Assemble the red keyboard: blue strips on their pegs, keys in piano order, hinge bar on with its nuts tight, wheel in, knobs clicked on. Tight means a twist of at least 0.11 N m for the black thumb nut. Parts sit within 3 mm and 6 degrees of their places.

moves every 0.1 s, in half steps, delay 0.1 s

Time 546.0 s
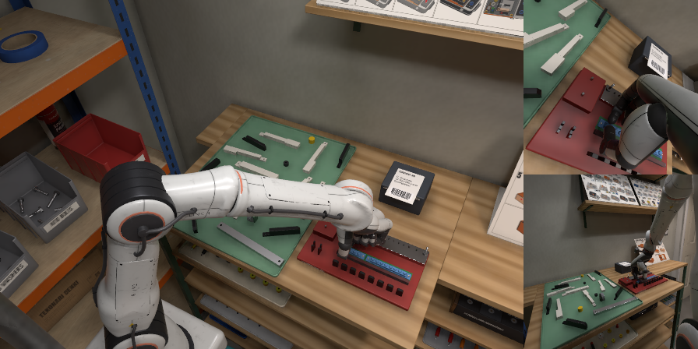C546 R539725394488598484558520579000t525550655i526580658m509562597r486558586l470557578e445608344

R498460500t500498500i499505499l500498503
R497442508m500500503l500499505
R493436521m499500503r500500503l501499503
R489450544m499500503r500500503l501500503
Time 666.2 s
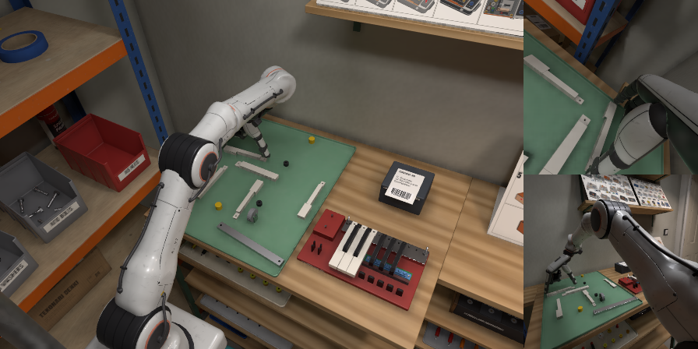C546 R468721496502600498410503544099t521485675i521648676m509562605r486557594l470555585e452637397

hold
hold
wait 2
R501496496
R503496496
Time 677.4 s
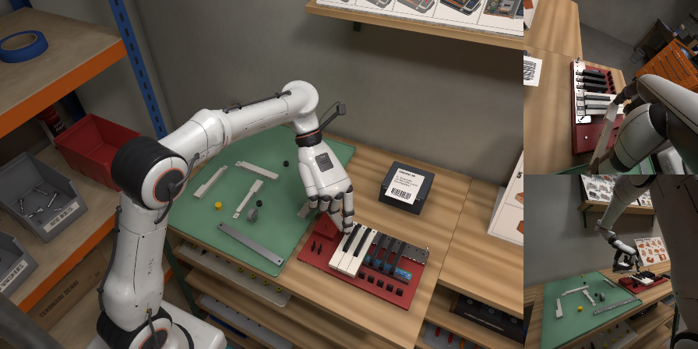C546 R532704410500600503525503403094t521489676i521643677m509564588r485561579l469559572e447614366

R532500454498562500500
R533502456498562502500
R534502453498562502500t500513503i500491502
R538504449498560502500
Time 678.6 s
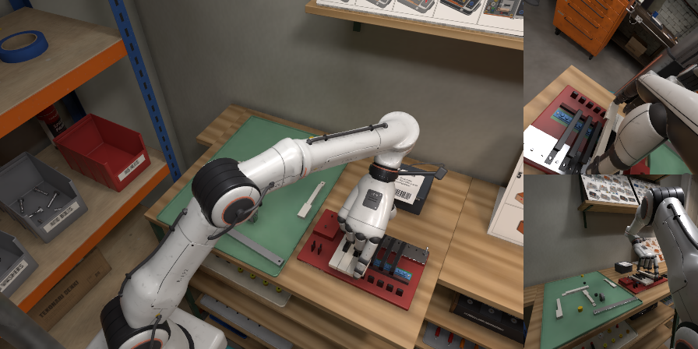C546 R550712386500600502448501415093t521490676i521644677m509564588r485561579l469559572e473629366

hold
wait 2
R496498499
hold
hold
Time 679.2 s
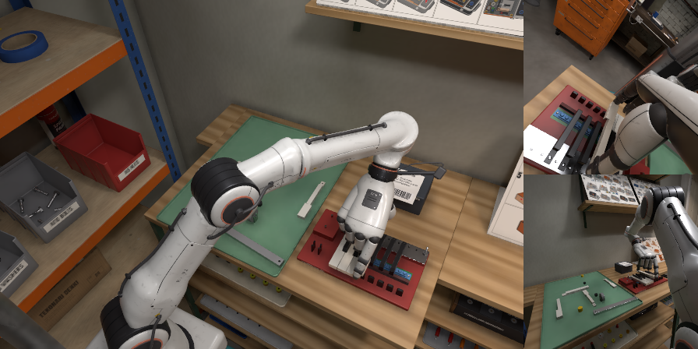C546 R549712386500600502448502415093t521490676i521644677m509564588r485561579l469559572e473629366

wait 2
R500502500498500496500
R502504500498498496500
R500508500
R500508498
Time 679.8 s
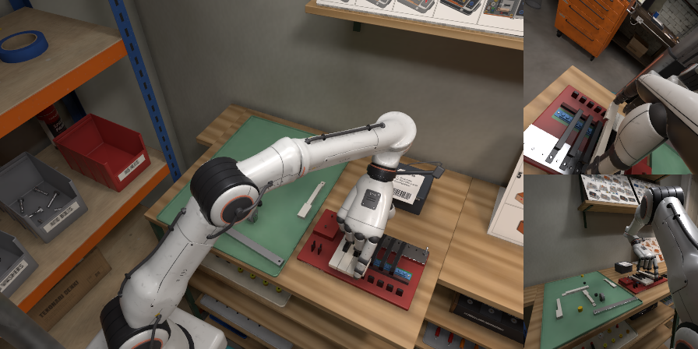C546 R550713386502600500449501414093t521490676i521644677m509564588r485561579l469559572e473629366

R501508496500498498500
R501508496
R498508498500500500500
R498506500
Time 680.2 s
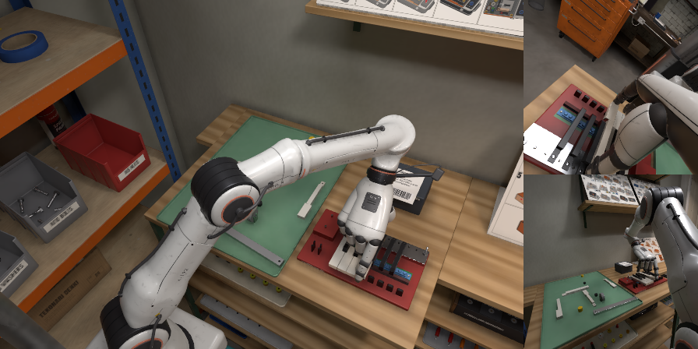C546 R550715386502600500449501414093t521490676i521644677m509564588r485561579l469559572e473629366

R498506500500502500500
R498506498
R498504498
R498504498
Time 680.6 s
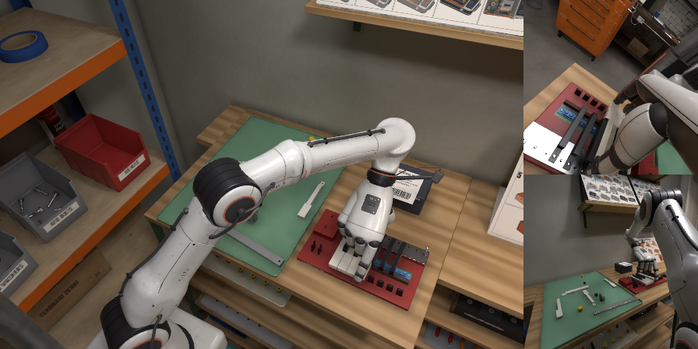C546 R550717386502600500448501414093t521490676i521644677m509564588r485561579l469559572e474630367

R498506498
R498506498
R498504498
hold
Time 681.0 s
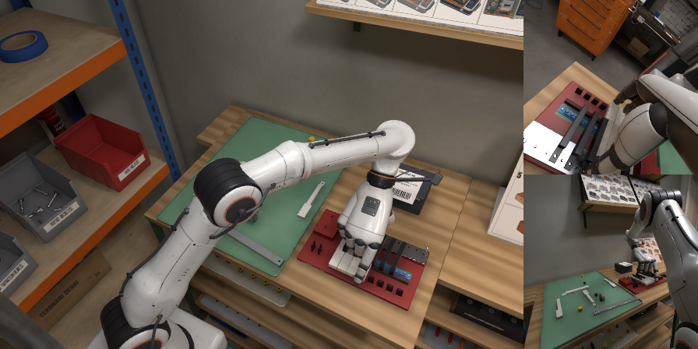C546 R550718386502600500448501414093t521490676i521644677m509564588r485561579l469559572e474630367

hold
R496498499t500507502i500493502
Rt500501500i500499500
R498496498t500499500i500501500
Rt500499500i500502500
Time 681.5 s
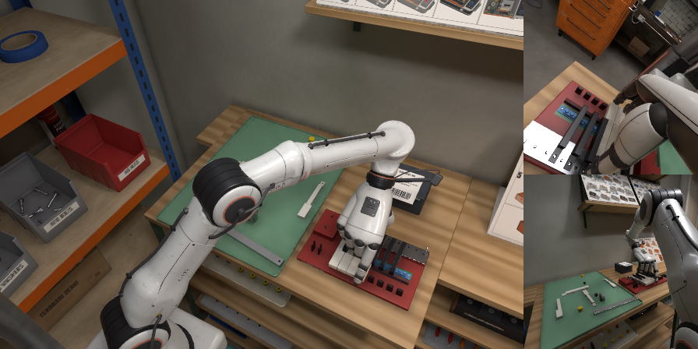C546 R550718386502600500448502414095t522488676i521645677m509564588r485561579l469559572e474630367

Rt500499500i500502500
Rt500498500i500502500
Rt500496499i500504499m500499505r500499502l500499502
Rt500497499i501502499m500498510r500499505l500499505
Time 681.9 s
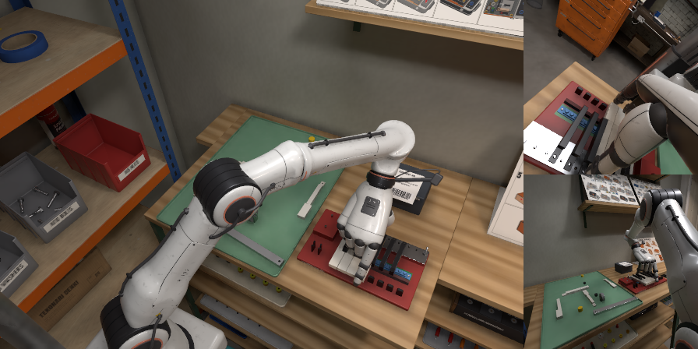C546 R550718386502600500448501414098t521486676i521647677m509564589r485561580l469559572e474630367

R498494500t500499500i501501500m500498512r501496507l500498504
R498474500m500499510r500498508l501498507
R496454501500498500500m500500507r500500506l501499505
R486442516500482500500i500499500r500500506
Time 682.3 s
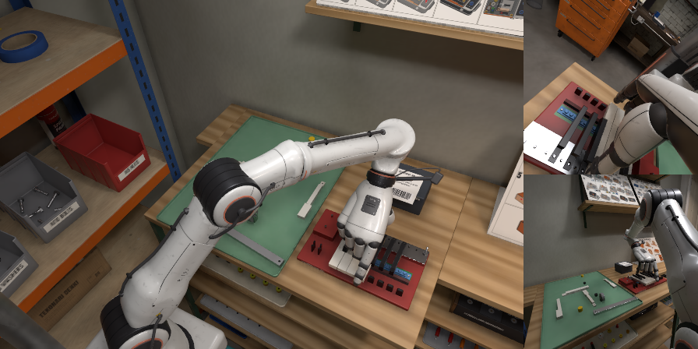C546 R550715386502600500449501414100t521484675i522649676m509562602r486557588l469556579e473629366

R476444535500466500500m500500502r500500503l501500502
R471460542500452500500m500500501r500500503l500500502
R474480536498444500500r500500502
R476488533498440498500l500500502
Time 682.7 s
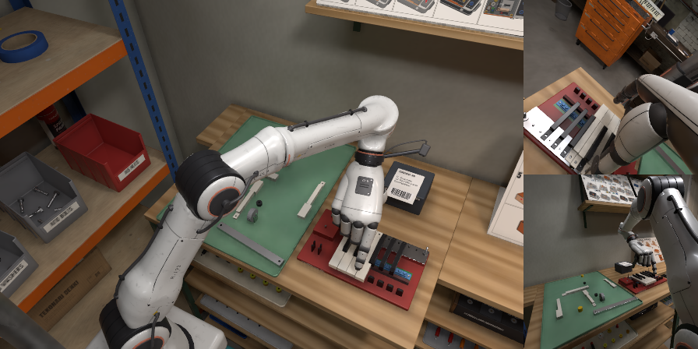C546 R546705393502600501476501403099t521485675i522648676m509562605r486558593l469556583e463622367

R476490533500440498500l501499501
R476492533500440500500l501499501
R478494533500440500500
R478494533500440498500
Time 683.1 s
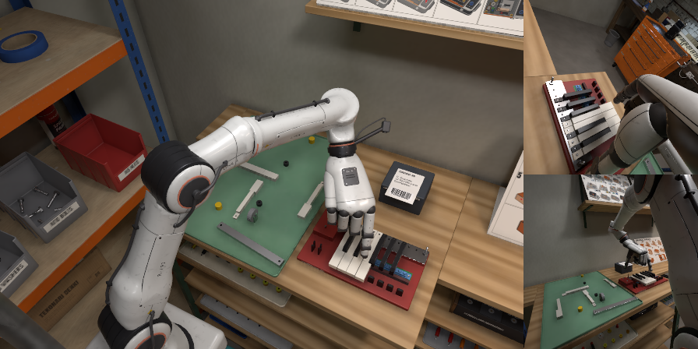C546 R541704402501600501528500404099t521485675i522648676m509562605r486557594l470555584e451615364

R476494533500440498500
R476496533500442498500
R478496533502440498500
R478496533502440498500
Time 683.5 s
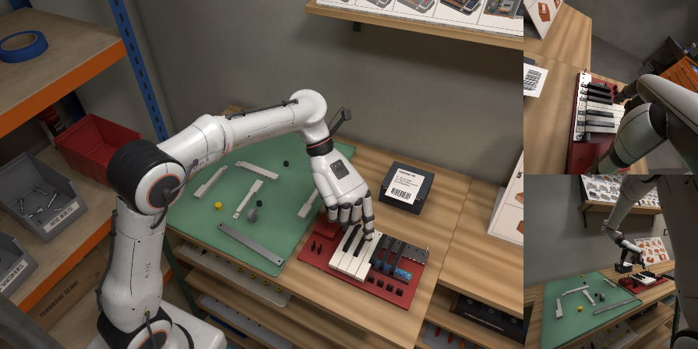C546 R536703409501600500564499423099t521485675i522648676m509562605r486557594l470555584e441609358

R478496533502442500500
R478498533500440500500
R478498533502440498500
R478498533502440498500
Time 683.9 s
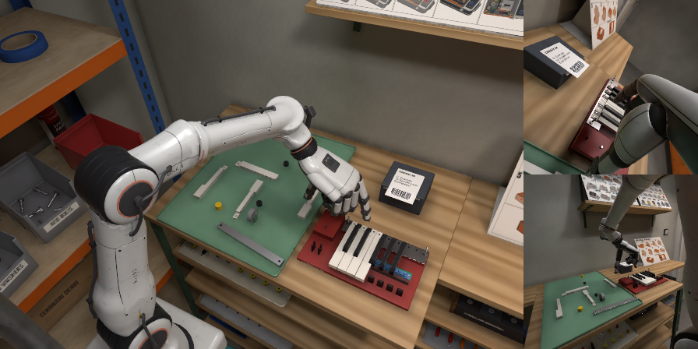C546 R532703417501600499592499460099t521485675i522648676m509562605r486557594l470555584e433606351

R478500533502440498500
R478502533502440500500
R480502531504440499500
R482502531504440499500
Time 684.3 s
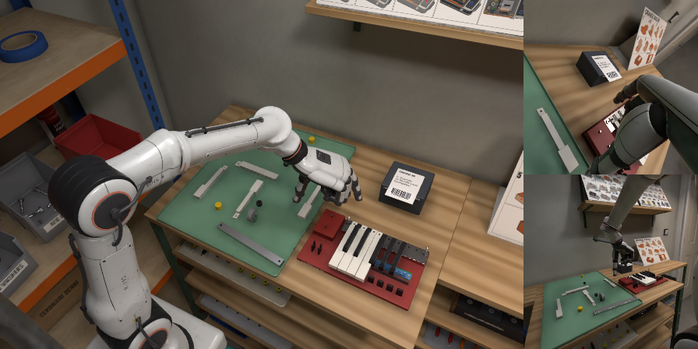C546 R527704425501600499600499506099t521485675i522648676m509562605r486557594l470555584e428604345

R480506531502442500500
R481508529502448500500
R487508524504454499500
R488510520504456501500
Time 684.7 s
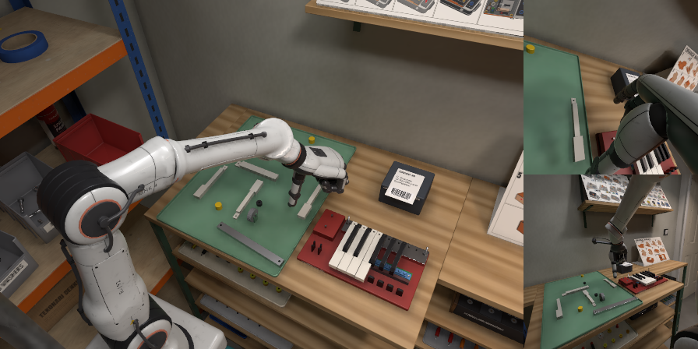C546 R522706432502600499588499547099t521485675i522648676m509562605r486557594l470555584e427604343

R488512518504460501500
R490514517504462501500
R492512515502466500500
R497506508502482500500
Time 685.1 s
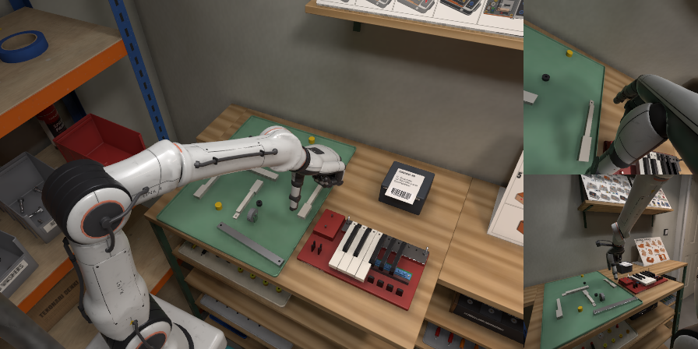C546 R520709436502600500569499572099t521485675i522648676m509562605r486557594l470555584e429605344

hold
hold
R500500498502500502500
hold
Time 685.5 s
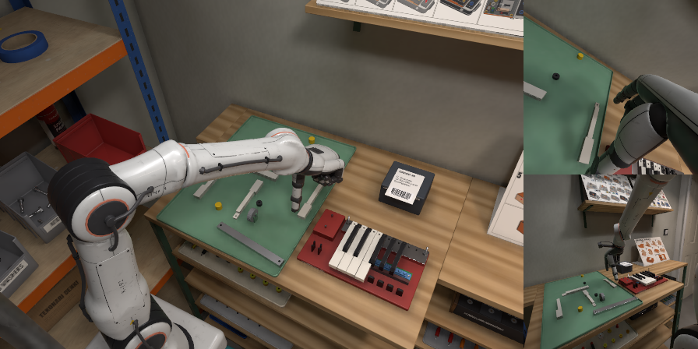C546 R519709437501600501566498576099t521485675i522648676m509562605r486557594l470555584e429605344

hold
hold
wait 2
R493522509500484500500
R490546515500470500500
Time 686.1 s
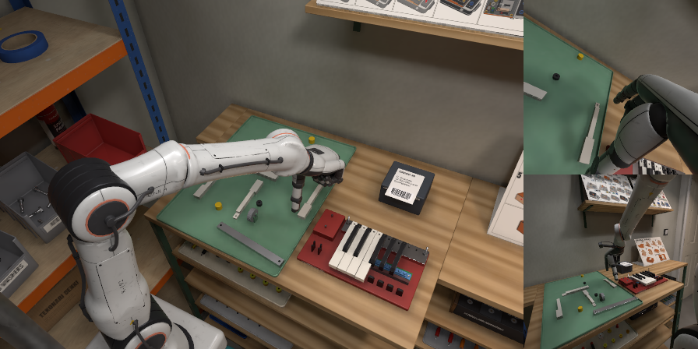C546 R519710437501600502564498577099t521485675i522648676m509562605r486557594l470555584e431605345

R494554513500474500500
R497542504502488500500
R498528500
R500510498
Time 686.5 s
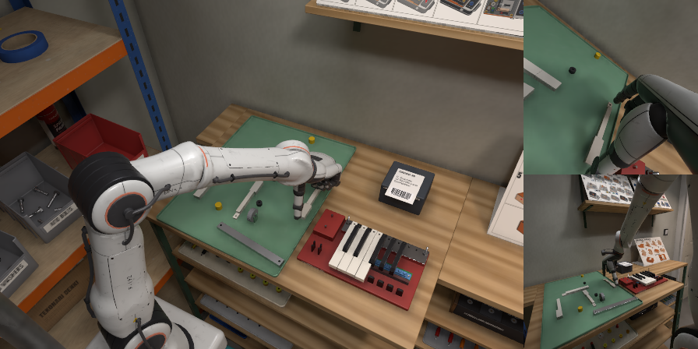C546 R518721439501600501552498586099t521485675i522648676m509562605r486557594l470555584e436606349

hold
hold
hold
hold
hold
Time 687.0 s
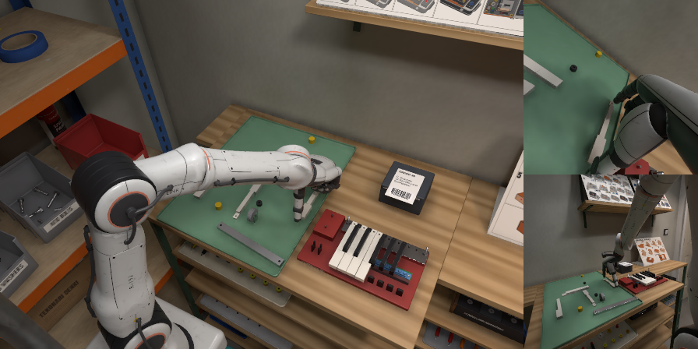C546 R518721439501600502552498585099t521485675i522648676m509562605r486557594l470555584e436606349

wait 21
R498510500
R498522502
R500518502
hold
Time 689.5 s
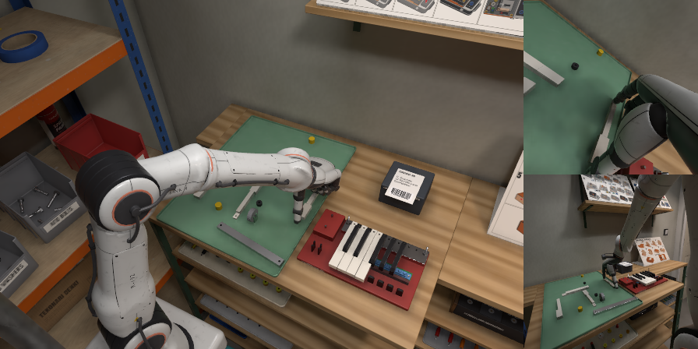C546 R518725440501600502552498585099t521485675i522648676m509562605r486557594l470555584e437607351

hold
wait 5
Rt500509501i500490502
hold
Rt500508501
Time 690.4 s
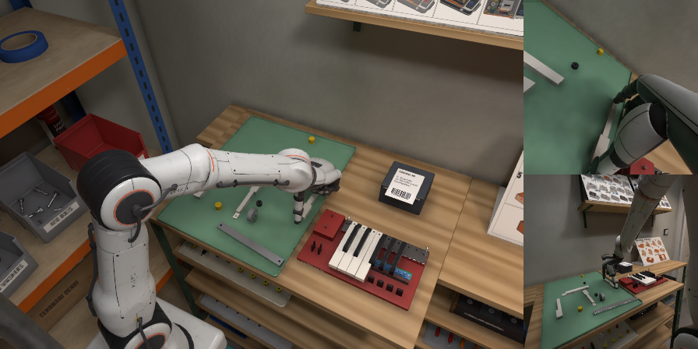C546 R518724440501600502552498585093t521488676i522644677m509562605r486557594l470555584e437607350

Rt500505502i500493502r500500499
Rt500509503i500489503m500500496r500500496l500501497
Rt500511503l501501496
Rm500500495r500500496
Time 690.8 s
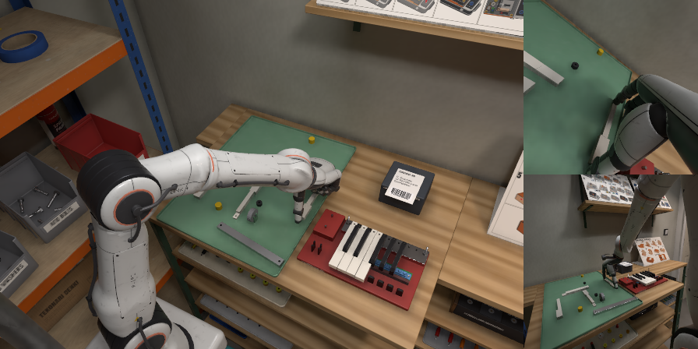C546 R518724440501600502552498585093t521488676i522643677m509562603r486557592l470556583e437607350

Rt500510502m500500495r500500496l501501496
Rr500500496
Rm500500496r500501496l501501497
Rm500500496r500501496l500501497
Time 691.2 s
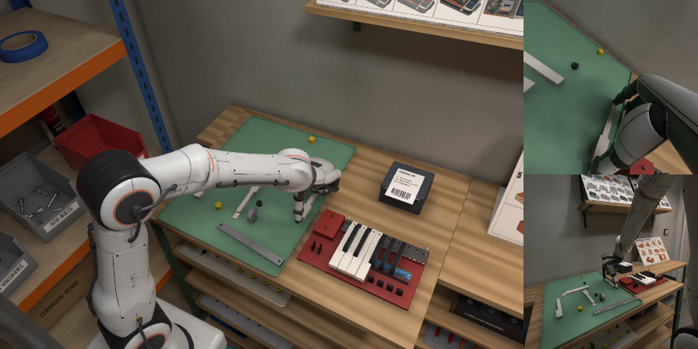C546 R518724440501600502552498585093t521488676i522643677m509562597r486557587l470557578e437607350

hold
Rm500500496r499501496l500501497
Rm500500496r499501496l500501497
hold
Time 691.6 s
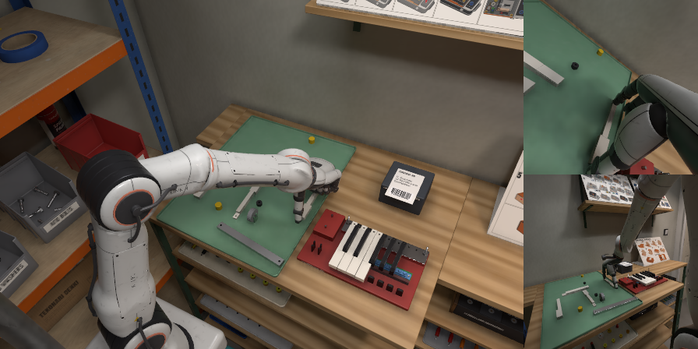C546 R518724440501600502552498585093t521488676i522643677m509562593r486558582l470559575e437607350

R500500500m500501497r500502498
hold
R500500498
R500498498
R500482498
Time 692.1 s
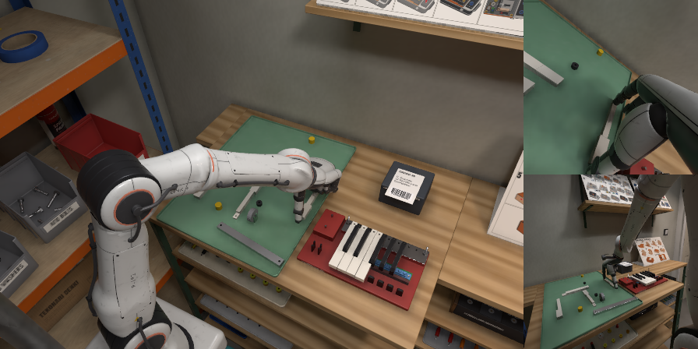C546 R518724440501600502552498585093t521488676i522643677m509563589r486560580l469559573e437607350

R499458496
R506434487
R515420476500500502500
R530428454503500508500
